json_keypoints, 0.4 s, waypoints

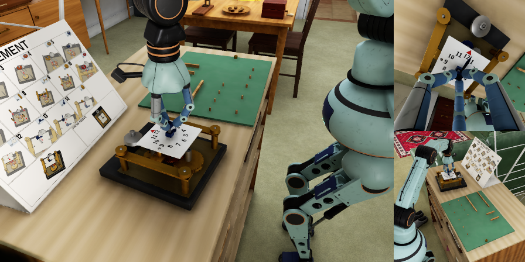R 437 446 134, 1 0 -100, -12 -99 0, 12, tips 0 -14 145, 12 7 146, -13 7 146. Base. Camera 219 912 500, 25 -75 -61, -95 -31 -1
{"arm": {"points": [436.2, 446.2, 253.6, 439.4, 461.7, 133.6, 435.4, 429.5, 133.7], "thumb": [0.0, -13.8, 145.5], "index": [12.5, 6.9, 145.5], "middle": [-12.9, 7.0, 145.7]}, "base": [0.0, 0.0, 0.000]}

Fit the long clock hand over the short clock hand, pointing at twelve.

{"arm": {"points": [436.5, 445.0, 251.1, 438.9, 459.4, 131.2, 435.3, 431.0, 131.1], "thumb": [0.0, 6.2, 134.5], "index": [-13.6, -7.1, 126.5], "middle": [14.1, -7.0, 126.7]}, "base": [0.1, -0.2, 0.000]}
